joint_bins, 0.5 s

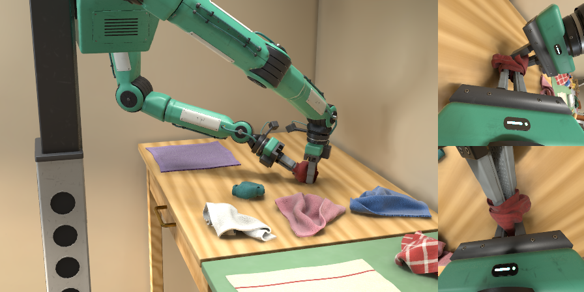R joints 56 -1 -95 35 79 -62 -106, 628 -15 157, -10 5 -99, 57 82 -2, 15. L joints 6 5 -31 74 -154 17 -155, 592 9 180, 71 -49 -50, -10 -78 62, 12. Torso joints 885. Base. Camera -136 -1748 846, 25 92 -30, 97 -26 0

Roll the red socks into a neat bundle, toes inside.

128 128 128 128 128 128 128 22 124 130 130 136 126 131 129 29 128 128 128 128
